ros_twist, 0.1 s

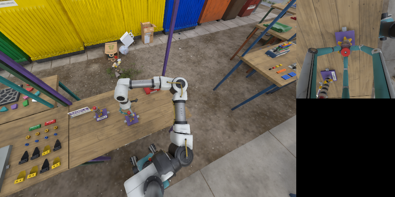R 488 -60 166, 0 0 -100, -73 68 0, 34, tips 0 -23 199, 20 12 199, -20 12 199. Camera 118 -40 952, 45 -25 -86, -49 -87 0

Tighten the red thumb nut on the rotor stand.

twist: {linear: {x: 0.005, y: 0.004, z: 0.002}, angular: {x: -0.03, y: -0.07, z: 2.04}}
gripper: {position: 0.036}
thumb: {thumb_x: 0.000, thumb_y: -0.016, thumb_z: 0.011}
index: {index_x: 0.015, index_y: 0.005, index_z: 0.013}
middle: {middle_x: 0.000, middle_y: 0.000, middle_z: 0.000}
